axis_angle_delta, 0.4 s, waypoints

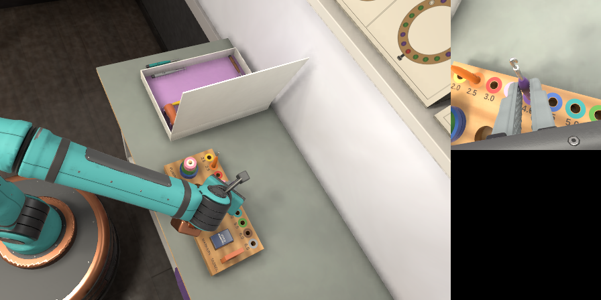R 583 -374 892, 65 15 -75, 23 -97 0, 11. Camera 230 -516 1743, 43 25 -87, 74 -64 18

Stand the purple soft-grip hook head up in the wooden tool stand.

position: 0.0 0.1 -0.6; rotation: 0.06 -1.00 0.01 2.6; gripper: 0.0
